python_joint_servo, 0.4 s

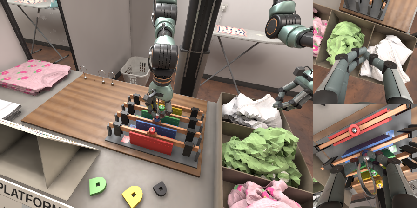R joints 34 1 55 0 -89 125, 591 -244 964, -1 0 -100, -57 -82 1, 3, tips 0 -10 145, 12 13 146, -12 7 146. L joints 33 5 68 30 -100 3, 588 181 1046, 1 -42 -91, -100 0 -1, 0, tips 0 6 144, 12 -3 146, -12 -3 146. Torso joints 937. Base. Camera 1045 -266 1397, -76 2 -64, -3 100 6
right.servo_j([0.590, 0.011, 0.960, 0.007, -1.552, 2.173])
right.gripper.move(0.003)
right.move_thumb(0.000, -0.010, 0.145)
right.move_index(0.012, 0.013, 0.146)
right.move_middle(-0.012, 0.007, 0.146)
left.servo_j([0.568, 0.089, 1.185, 0.516, -1.742, 0.045])
left.gripper.move(0.000)
left.move_thumb(0.000, 0.006, 0.144)
left.move_index(0.012, -0.003, 0.146)
left.move_middle(-0.012, -0.003, 0.146)
torso.move(0.937)
base.move(0.000, 0.000, 0.000)

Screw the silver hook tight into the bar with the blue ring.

right.servo_j([0.591, 0.015, 0.960, 0.014, -1.547, 2.902])
right.gripper.move(0.007)
right.move_thumb(0.000, -0.013, 0.145)
right.move_index(0.012, 0.015, 0.146)
right.move_middle(-0.012, 0.009, 0.146)
left.servo_j([0.567, 0.089, 1.186, 0.516, -1.743, 0.045])
left.move_thumb(0.000, 0.005, 0.144)
left.move_index(0.012, -0.002, 0.146)
left.move_middle(-0.012, -0.002, 0.146)
